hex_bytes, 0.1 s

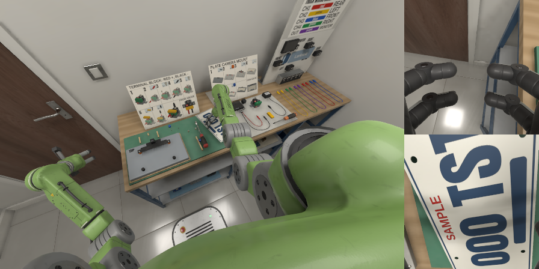R 113 723 603, 5 100 -1, -91 4 -40, 126, tips 18 -90 136, 18 88 137, -18 85 139, -18 -90 136. L -607 631 288, -37 71 60, 85 0 53, 30, tips 18 23 131, 18 -23 131, -18 -23 131, -18 23 131. Base. Camera 773, 0 82 57, 100 0 0

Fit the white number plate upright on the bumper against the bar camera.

8108077F47C783A7FC000800800800800800800800800800800800800800800800800800800C34800800800800800800800800800800800800800800800
